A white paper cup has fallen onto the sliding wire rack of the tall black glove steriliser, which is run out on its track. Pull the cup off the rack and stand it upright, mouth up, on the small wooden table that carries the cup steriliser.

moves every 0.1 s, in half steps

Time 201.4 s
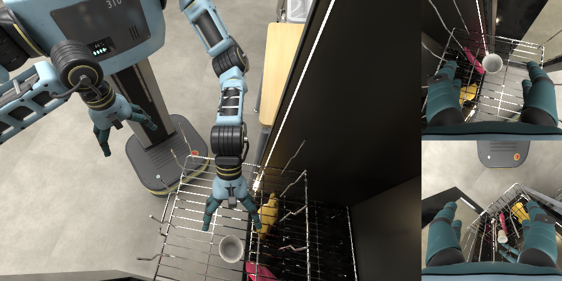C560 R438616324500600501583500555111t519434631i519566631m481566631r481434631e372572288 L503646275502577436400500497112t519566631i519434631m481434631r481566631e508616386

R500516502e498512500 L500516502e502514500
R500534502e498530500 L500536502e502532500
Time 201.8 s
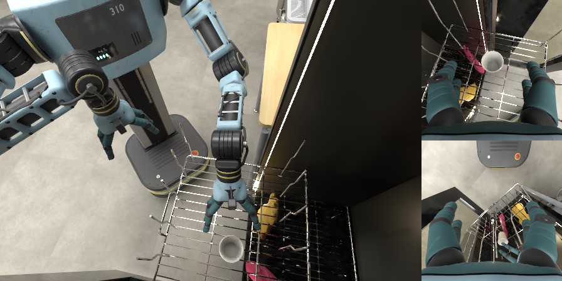C560 R438622324500600501583500555111t519434631i519566631m481566631r481434631e372576288 L503653275502577436400500497112t519566631i519434631m481434631r481566631e508620386

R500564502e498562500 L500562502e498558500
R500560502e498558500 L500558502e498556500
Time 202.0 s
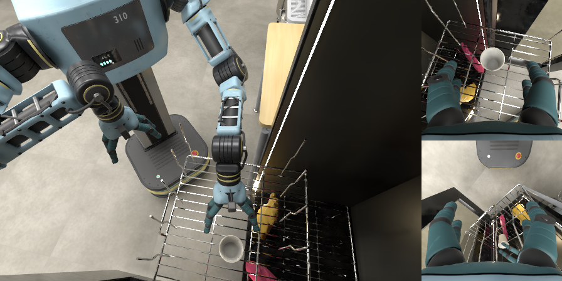C560 R438628324500600501583500555111t519434631i519566631m481566631r481434631e372581288 L503658275502577436400500497112t519566631i519434631m481434631r481566631e508625386

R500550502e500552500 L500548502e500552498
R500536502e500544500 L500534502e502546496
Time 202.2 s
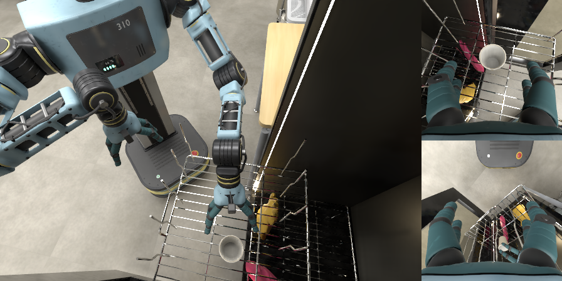C560 R438632324500600501583500555111t519434631i519566631m481566631r481434631e372585288 L503663275502577436400500497112t519566631i519434631m481434631r481566631e508630386

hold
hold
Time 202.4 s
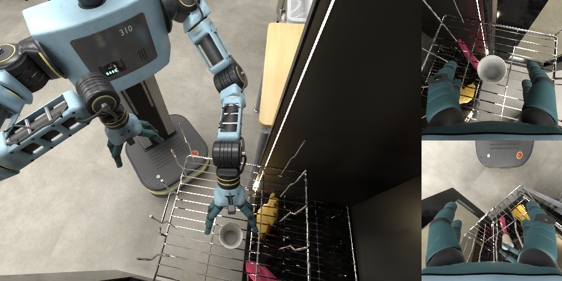C560 R438634324500600501583500555111t519434631i519566631m481566631r481434631e372589288 L503664275502577436400500497112t519566631i519434631m481434631r481566631e509633386

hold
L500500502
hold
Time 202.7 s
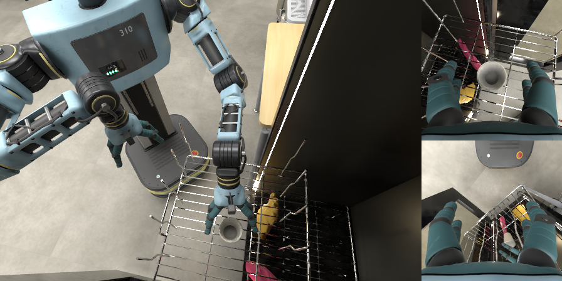C560 R438634324500600501583500555111t519434631i519566631m481566631r481434631e372589288 L503664275502577436400500497112t519566631i519434631m481434631r481566631e509633386

hold
L500528498t500495500i500505500m500505500r500495500
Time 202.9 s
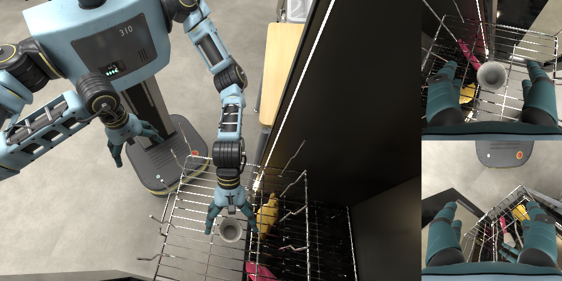C560 R438634324500600501583500555111t519434631i519566631m481566631r481434631e372589288 L503664275502577436400500497112t519566631i519434631m481434631r481566631e509633386

L498554496t500488500i500512500m500512500r500488500
L499570494t500488500i500512500m500512500r500488500
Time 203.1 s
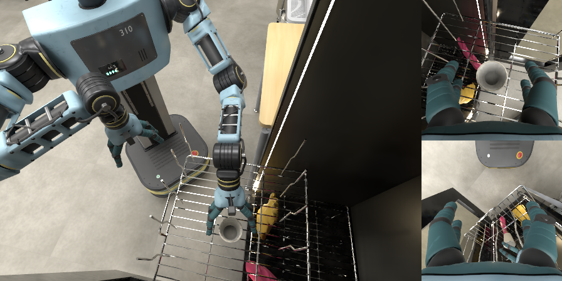C560 R438634324500600501583500555111t519434631i519566631m481566631r481434631e372589288 L504667275502577436400500497105t519560631i519439631m481439631r481561631e508634386

L499568494t500489500i500511500m500511500r500489500
L501554494t500489500i500511500m500511500r500489500
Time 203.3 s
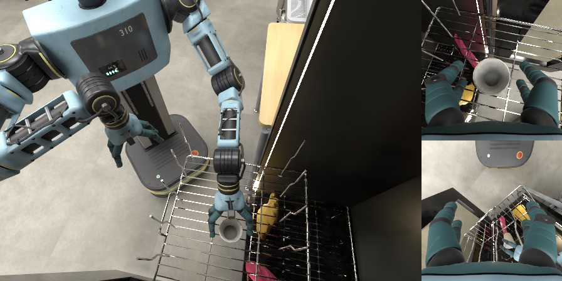C560 R438634324500600501583500555111t519434631i519566631m481566631r481434631e372589288 L503673274502577436400500497090t519553631i519446631m481446631r481554631e506635385

L500546496t500489500i500511500m500511500r500489500
L500534498t500489500i500511500m500511500r500489500
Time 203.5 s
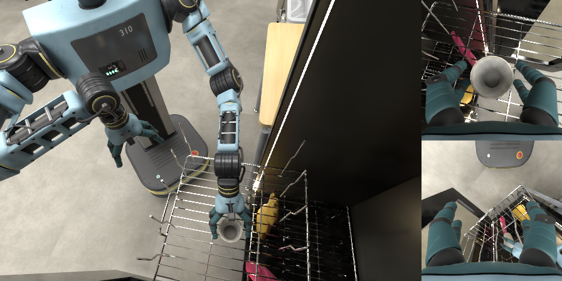C560 R438634324500600501583500555111t519434631i519566631m481566631r481434631e372589288 L504678273502577436400500497077t519546631i519452631m481452631r481547631e505635385

L498526500t500489500i500511500m500511500r500489500
L500516500t500489500i500511500m500511500r500489500
